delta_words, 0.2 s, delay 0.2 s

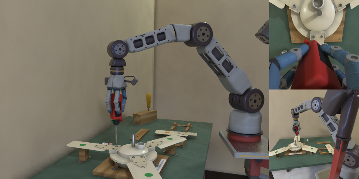R -76 230 1111, -2 100 -2, -31 -2 -95, 17, tips 19 -15 144, 18 18 145, -18 18 146, -18 -17 145. Base. Camera 1264, 0 13 99, 100 0 0

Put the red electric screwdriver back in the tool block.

R right 13 up 33 away 65 cw 7 close 15t498536475i500448458m500448458r502552458 B500500500
